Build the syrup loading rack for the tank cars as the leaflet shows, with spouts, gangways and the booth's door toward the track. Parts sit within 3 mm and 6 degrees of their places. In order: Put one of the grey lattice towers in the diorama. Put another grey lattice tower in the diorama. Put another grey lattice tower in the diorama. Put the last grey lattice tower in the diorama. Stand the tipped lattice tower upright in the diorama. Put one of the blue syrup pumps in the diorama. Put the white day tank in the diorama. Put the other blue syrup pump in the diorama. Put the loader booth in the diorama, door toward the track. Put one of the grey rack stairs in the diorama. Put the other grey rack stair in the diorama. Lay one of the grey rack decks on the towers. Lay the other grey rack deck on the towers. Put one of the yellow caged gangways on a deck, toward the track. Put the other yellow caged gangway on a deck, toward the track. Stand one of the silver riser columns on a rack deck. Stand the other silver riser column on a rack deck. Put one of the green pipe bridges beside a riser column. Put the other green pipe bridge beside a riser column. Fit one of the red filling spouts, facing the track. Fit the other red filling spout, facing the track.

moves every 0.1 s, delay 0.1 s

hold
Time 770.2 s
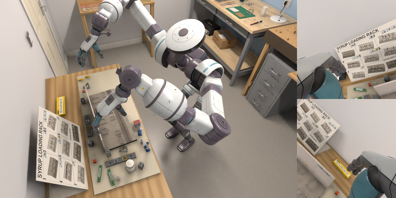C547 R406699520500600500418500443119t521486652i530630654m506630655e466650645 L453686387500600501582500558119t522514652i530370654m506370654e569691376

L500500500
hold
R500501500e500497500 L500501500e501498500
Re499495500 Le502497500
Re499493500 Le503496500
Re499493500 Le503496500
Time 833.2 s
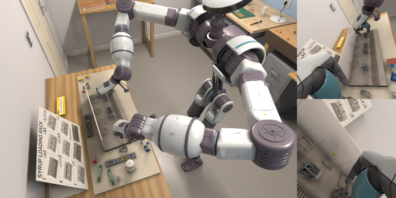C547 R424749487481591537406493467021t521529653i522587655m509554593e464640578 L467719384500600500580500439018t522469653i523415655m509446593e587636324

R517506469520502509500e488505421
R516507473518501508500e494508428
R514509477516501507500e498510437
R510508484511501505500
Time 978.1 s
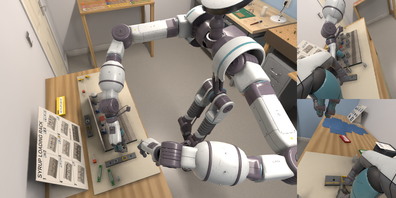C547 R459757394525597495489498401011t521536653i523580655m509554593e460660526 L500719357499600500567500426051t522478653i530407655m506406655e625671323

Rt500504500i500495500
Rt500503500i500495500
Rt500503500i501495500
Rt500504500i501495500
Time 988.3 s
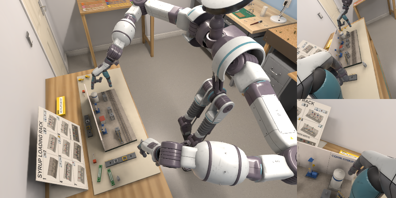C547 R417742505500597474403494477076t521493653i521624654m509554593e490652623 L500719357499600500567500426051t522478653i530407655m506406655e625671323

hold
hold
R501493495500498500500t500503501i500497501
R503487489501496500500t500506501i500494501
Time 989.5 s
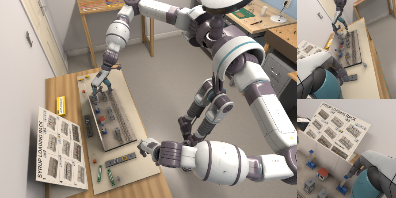C547 R424736473508598482420496440049t522511653i522607655m509554593e476643604 L499719357500600500567500426051t522478653i530407655m506406655e625671323

R518501440503477502500t502511482i502490485
R517500441503477502500i502491485
R518503442502478502500t501506493i502491490e482491442
R517502441502478502500t500506498i501497496
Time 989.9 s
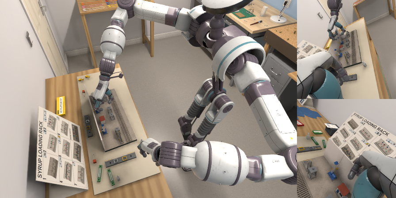C547 R431737450510599490443498418029t524524634i524592637m509554593e466638582 L500719357500600500567500426051t522478653i530407655m506406655e625672323

R517503441502478503500t500503499i501497499
R517502441501478503500i501497500
R518505442501478503500i500497500e493521448
R518506442501477503500t500499500i499500500e495525447
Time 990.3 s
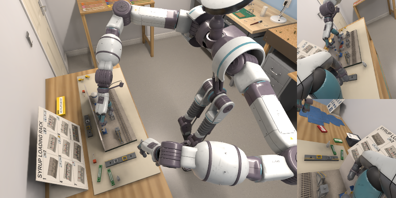C547 R437738426508600496471498404022t524528633i526587635m509554593e460639559 L500719357500600500567500426051t522478653i530407655m506406655e625672323

R518506441501477504500t500503499i500498499m500500499e498529445
R518509442500478504500t500501500i500499500m499500500e500533445
R517510444500479504500e504532445
R516512447500480503500t500503500i500497500m500500498e508531445
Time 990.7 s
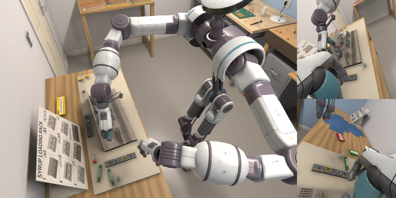C547 R443741402504600500502500400020t524529633i525586635m508554593e458651537 L500719357500600500567500426051t522478653i530407655m506406655e625672323

R515517453500482503500t500500501i500499500m501500500e511531448
R512522459499484503500t500501500i500501500m500500501e512530453
R509528470499488503500
R506533481499493502500
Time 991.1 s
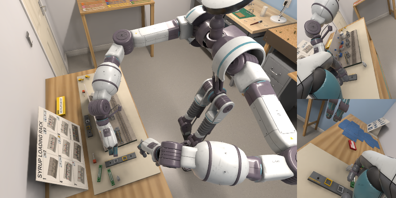C547 R448748384501600501527500404019t524530633i525585635m508554593e462663515 L500719357500600500567500426051t522478653i530407655m506406655e625672323

R503532491500497501500
R500529497
R500518500e503509496
R500508501499500501500
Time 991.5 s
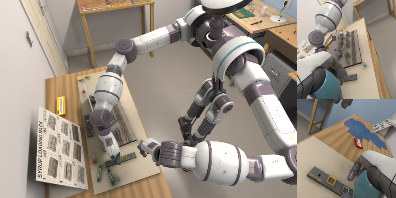C547 R449761380500600501531501405019t524531633i525586635m508554593e465674507 L499719357499600500567500426051t522478653i530407655m506406655e625671323

hold
hold
R500500500
R504501499
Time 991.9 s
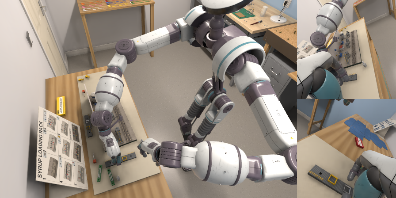C547 R450762381499600500531501405019t524531633i525586635m508554593e465674508 L500719357499600500567500426051t522478653i530407655m506406655e625671323

R514505499
R520510498
R517513499501500500500
R511514499
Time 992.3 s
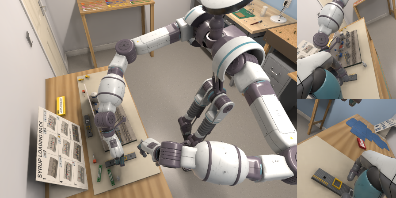C547 R455764380499600500531501405019t524531633i525586635m508554593e465674508 L500719357499600500567500426051t522478653i530407655m506406655e625671323

R505515500e503506497
R501512500e502505498
Re501502499
hold
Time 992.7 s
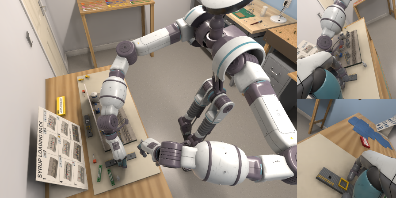C547 R457769380499600501531501405019t524531633i525586635m508554593e466677507 L499719357499600500567500426051t522478653i530407655m506406655e625671323

hold
hold
Rt500501500i500499500
Rt500504500i501495500
hold
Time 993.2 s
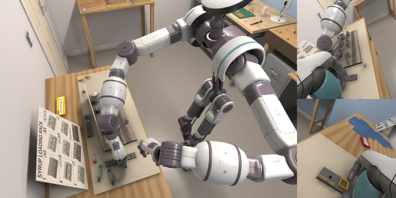C547 R457769380499600501531501405019t524531633i525586635m508554593e466677507 L500719357499600500567500426051t522478653i530407655m506406655e625671323

Rt500504500i501495500
Rt500498500i499500500
Rt500500499i500499499m500500499
Rt500501499i500497499m501500496
hold
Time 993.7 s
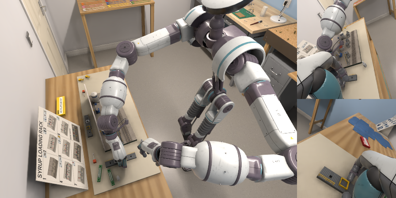C547 R457769380499600501531501405015t524533633i526582635m508554593e466677507 L500719357499600500567500426051t522478653i530407655m506406655e625671323

Rt500502500m500500496
Rt500503499i500497499m500500496
R500498500m500500496
R501494500t500503499i501496499m500500497
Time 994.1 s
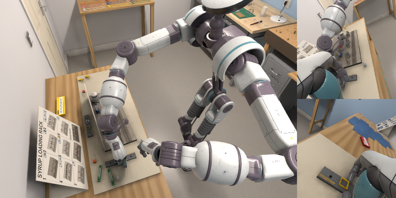C547 R457769380499600501531501405013t524534633i526581635m509554587e466677507 L500719357499600500567500426051t522478653i530407655m506406655e625671323

R500489500m500500497
R500487500t500504499i501495499m500500497
R500491500t500505498i501494498m500500497
Rm500501497
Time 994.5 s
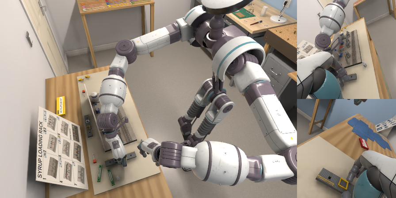C547 R457765380499600501531501405013t524534633i526581635m509555583e466675507 L500719357499600500567500426051t522478653i530407655m506406655e625671323

hold
Rt501506498i501494498m500501498
hold
R500493501
R499482501500499500500e497489503
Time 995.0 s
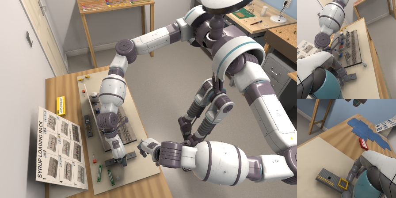C547 R457765380499600501531501405014t525534633i526580636m509556580e466674507 L499719357499600500567500426051t522478653i530407655m506406655e625671323

R498471505500496499500e495485507
R496467512500490499500e495487511
R494470522500483499500e495495515
R492475529500477499500e496501514
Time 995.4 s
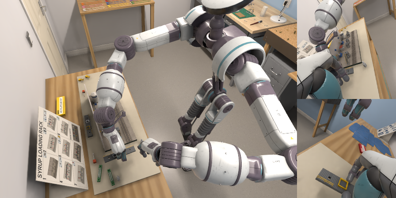C547 R456754383500600501540501408014t525534633i527580636m509556580e464670510 L500719357499600500567500426051t522478653i530407655m506406655e625671323

R490483535500473499500e498505512
R489489537501470498500e499506507
R488490538501469498500e500503502
R490494538502469498500e500502499
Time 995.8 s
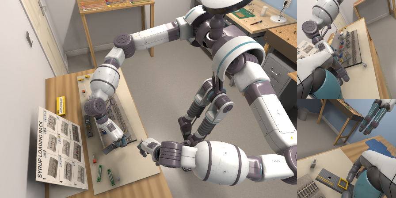C547 R452746397500600500571500429014t525534633i527580636m509556580e463670516 L499719357499600500567500426051t522478653i530407655m506406655e625671323

R490494537502469499500e500498497
R490495538502469499500e501496495
R490496538502470499500e501496495
R489496537502471499500e501494496
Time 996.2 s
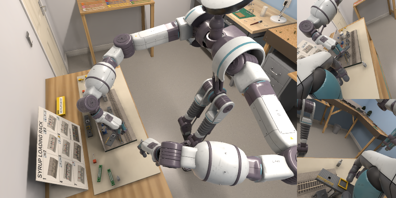C547 R449744412501600501593499465014t525534633i527580636m509556580e462670517 L500719357499600500567500426051t522478653i530407655m506406655e625672323

R491499535503472499500e500495496
R492500532503473499500e499495497
R492499529502475500500e499494498
R492500527502478500500e500494500
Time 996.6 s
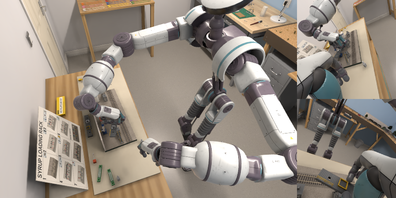C547 R445743426502600502600498502014t525534633i527580636m509556580e462668517 L500719357500600500567500426051t522478653i530407655m506406655e625672323

R493502525502480500500e500495501
R495505523502482500500
R496509518502485500500
R496514513502490500500
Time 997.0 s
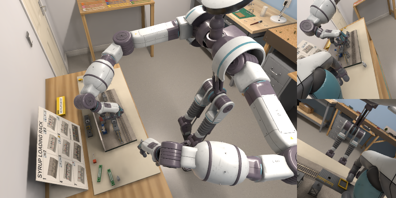C547 R443744436501600503596498528014t525534633i527580636m509556580e461667518 L500719357500600500567500426051t522478653i530407655m506406655e625672323

R498515507501494500500
hold
hold
hold
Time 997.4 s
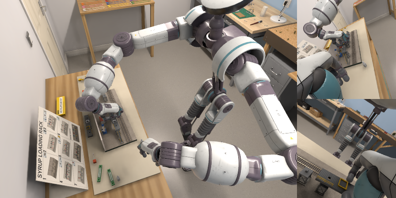C547 R442748438501600504594498535014t525534633i527580636m509556580e462669519 L499719357499600500567500426051t522478653i530407655m506406655e625671323

hold
R501501500502500501500
R501502500503500502500
R501504500
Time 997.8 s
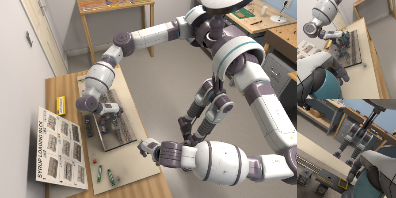C547 R443748438500600506594498535014t525534633i527580636m509556580e462668518 L500719357499600500567500426051t522478653i530407655m506406655e625671323

R500506501
R500507501
R500507500
R500506500
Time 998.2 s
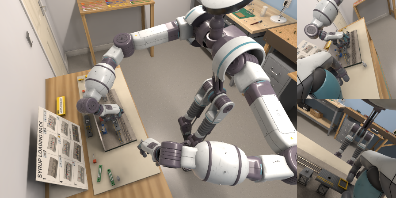C547 R443750439499600507594498535014t525534633i527580636m509556580e462669517 L500719357499600500567500426051t522478653i530407655m506406655e625671323

R500505500
R500504500
R500504500e500499498
hold
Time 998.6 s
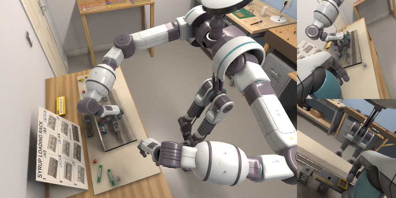C547 R443752439499600507594498535014t525534633i527580636m509556580e462671517 L500719357499600500567500426051t522478653i530407655m506406655e625671323

R500501500
hold
hold
R500501500t500503499i500497499
R500503500t500501500i500499500
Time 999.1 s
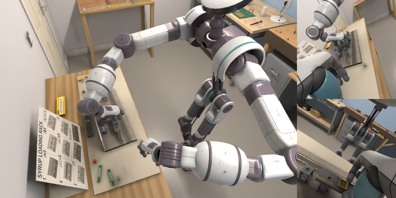C547 R443753439499600507594498535014t525534633i527580636m509556580e462670517 L500719357499600500567500426051t522478653i530407655m506406655e625671323

Rt500499500i500501500
hold
Rt500498500i500502500
R500499500t500498500i500502500
R500490500500501500500t500497500i499505500m500499506
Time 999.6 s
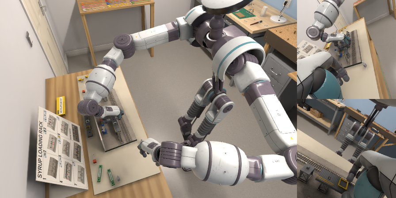C547 R443754439499600507594498535015t525533634i526581636m509556580e462671517 L500719357499600500567500426051t522478653i530407655m506406655e625671323

R499481500500503500500t500499500i499504500m500498509
R497476500500509500500m500498509
R496479500500516500500m500500507e496491513
R494483500499523500500e495493518
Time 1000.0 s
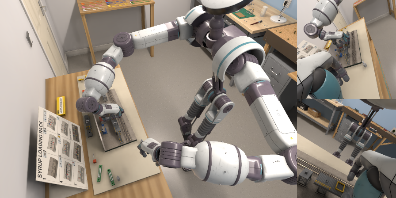C547 R442748438499600507595499530019t524531634i525586636m509554588e462668518 L500719357499600500567500426051t522478653i530407655m506406655e625671323

R492487499499527500500m500501503e496496522
R492490500499530499500e496500526
R492492499499531499500e496501529
R492493499499532500500e496501533
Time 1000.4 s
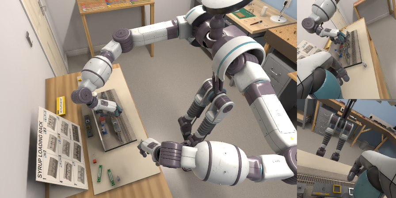C547 R440742438501600507600499495019t524531634i525586636m509554593e460666526 L500719357499600500567500426051t522478653i530407655m506406655e625671324

R491493499499532500500e497500534
R492494500498532500500e498499536
R491494500498533500500e498498538
R492495500498533500500e499497538
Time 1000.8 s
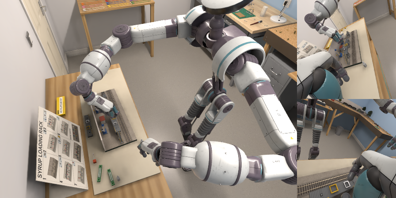C547 R436739438503600506588500453019t524531634i525586636m509555593e459666539 L500719357499600500567500426051t522478653i530407655m506406655e625671323

R492496500499532500500
R491495500499532501500
R491496500499532501500e502491534
R493497500498533501500e502488532
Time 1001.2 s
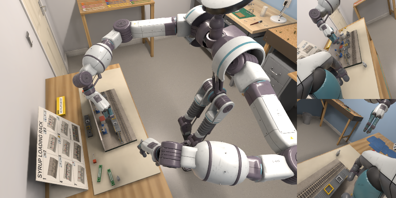C547 R433737438505600504559501419019t524531634i525586636m509555593e459664552 L499719357499600500567500426051t522478653i530407655m506406655e625671323

R493496499498532501500e502483529
R492496499499532501500
R492497499499532501500
R492497499499532501500
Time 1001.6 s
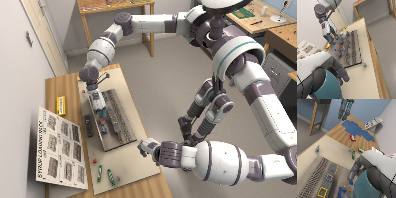C547 R430736437505600502518501402019t524531634i525586636m509555593e460657563 L500719357499600500567500426051t522478653i530407655m506406655e625672323

R493497500499531501500e502465508
R493497499499530501500
R493496499499529502500
R494498499500528502500e501481497
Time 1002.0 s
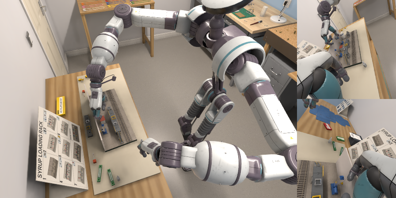C547 R426734437504600499475500403019t524531634i525586636m509555593e461645566 L499719357499600500567500426051t522478653i530407655m506406655e625671323

R494498499500528501500e500491496
R492498499500530501500
R491498499501531501500
R492498498501532502500
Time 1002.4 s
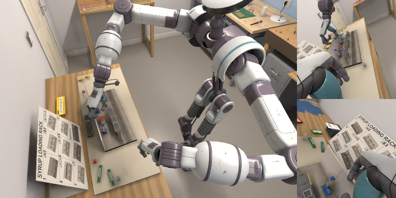C547 R424733437503600498440500420019t524531634i525586636m509555593e461639565 L500719357500600500567500426051t522478653i530407655m506406655e625672324

R492498498501532502500e497502483
R493498498501532501500e497500478
R492498498501532501500e497499474
R492498499502532501500e497500471
